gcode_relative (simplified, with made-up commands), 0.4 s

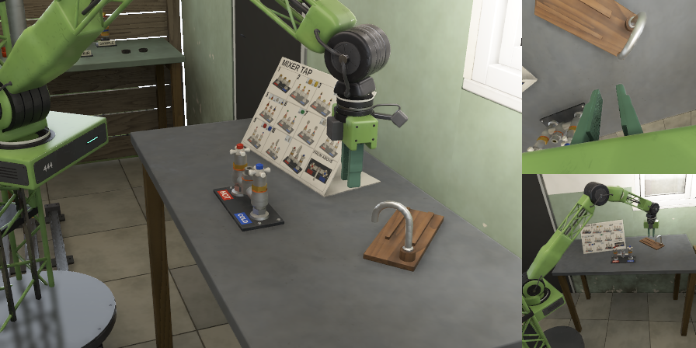R 984 -240 135, 1 0 -100, 51 -86 0, 24. Base. Camera 1164 -1295 616, -29 87 -40, 95 32 0

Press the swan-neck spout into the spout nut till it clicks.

G91 G1 X45.7 Y-7.6 Z-1.5 A0.4 B-0.5 C-16.1 S24.4
